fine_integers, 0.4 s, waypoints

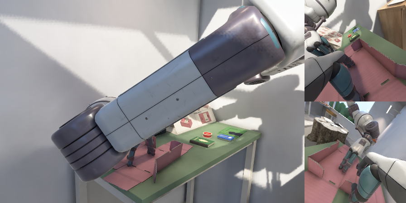R 711 -92 874, -2 13 -99, -16 98 13, 4, tips 24 27 133, 30 52 79, 8 50 80. L 634 27 821, 2 -2 -100, -10 99 -2, 119, tips 22 9 152, 30 -129 154, 6 -131 154. Base. Camera -67 669 1267, 69 -69 -21, -70 -71 3
71098,-9169,87397,2599,-31194,-2121,364,2415,2707,13346,2988,5213,7926,756,5010,8005,63352,2733,82071,-1560,31174,-264,11893,2186,939,15222,3041,-12902,15383,574,-13085,15414,0,0,0

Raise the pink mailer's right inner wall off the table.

68495,-17755,87707,2581,-31338,604,370,2416,2705,13351,2980,5205,7946,752,5017,8008,63337,2896,80610,-1637,31334,558,11669,2198,792,15234,3037,-12923,15377,397,-13010,15580,5,1,-1
